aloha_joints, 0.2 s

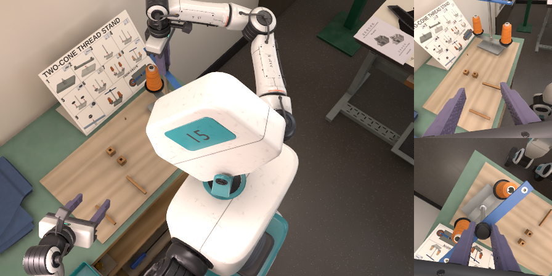R joints 115 51 -96 88 -75 103 -157, 483 -304 323, 1 0 -100, -27 96 0, 30. L joints 24 50 9 131 -80 94 -17, 376 183 305, 28 -70 -66, -93 -36 -1, 70. Torso joints 395. Base. Camera -78 318 1334, 25 -41 -88, -84 -54 1
[0.411, 0.875, 0.156, 2.290, -1.400, 1.638, -0.297, 0.54, 2.000, 0.893, -1.671, 1.544, -1.307, 1.803, -2.743, 0.23, 0.395, 0.000, 0.000, 0.000]

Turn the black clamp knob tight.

[0.410, 0.875, 0.156, 2.290, -1.400, 1.638, -0.297, 0.54, 2.000, 0.893, -1.672, 1.544, -1.307, 1.803, -2.742, 0.16, 0.395, 0.000, 0.000, 0.000]
